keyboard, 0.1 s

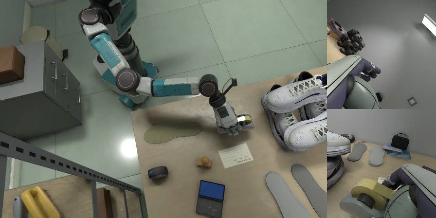R 236 868 316, 50 86 -1, 15 -9 -98, 52, tips 15 12 123, 21 80 123, 4 78 123, -13 77 119, -28 79 107. L 151 547 834, -33 -17 -93, -94 0 34, 93, tips 15 10 122, 21 -103 119, 4 -105 123, -13 -106 119, -28 -102 98. Camera 937, -8 91 41, 100 8 0

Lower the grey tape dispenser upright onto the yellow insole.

R> a20 x15
